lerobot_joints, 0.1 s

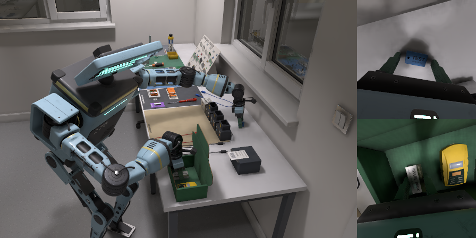R joints 98 12 -81 95 61 -87 41, 490 33 770, 15 13 -98, 63 -78 -1, 35. L joints 108 57 -90 44 93 -66 -1, 598 623 764, 19 4 -98, 22 -98 0, 80. Torso joints 348. Base. Camera 973 -936 1746, -39 76 -53, 89 46 1
{"right_j1.pos": 98.0, "right_j2.pos": 11.8, "right_j3.pos": -80.7, "right_j4.pos": 95.2, "right_j5.pos": 60.7, "right_j6.pos": -87.0, "right_j7.pos": 41.2, "right_grip.pos": 32, "left_j1.pos": 108.4, "left_j2.pos": 57.2, "left_j3.pos": -90.3, "left_j4.pos": 43.9, "left_j5.pos": 93.4, "left_j6.pos": -66.2, "left_j7.pos": -1.0, "left_grip.pos": 73, "t1.pos": 347.8, "forward.pos": 0.0, "left.pos": 0.0, "turn_left.pos": 0.0}

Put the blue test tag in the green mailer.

{"right_j1.pos": 98.0, "right_j2.pos": 11.8, "right_j3.pos": -80.7, "right_j4.pos": 95.1, "right_j5.pos": 60.8, "right_j6.pos": -87.0, "right_j7.pos": 41.2, "right_grip.pos": 29, "left_j1.pos": 108.0, "left_j2.pos": 57.1, "left_j3.pos": -90.3, "left_j4.pos": 43.7, "left_j5.pos": 93.5, "left_j6.pos": -65.8, "left_j7.pos": -1.1, "left_grip.pos": 44, "t1.pos": 347.7, "forward.pos": 0.0, "left.pos": 0.1, "turn_left.pos": 0.0}
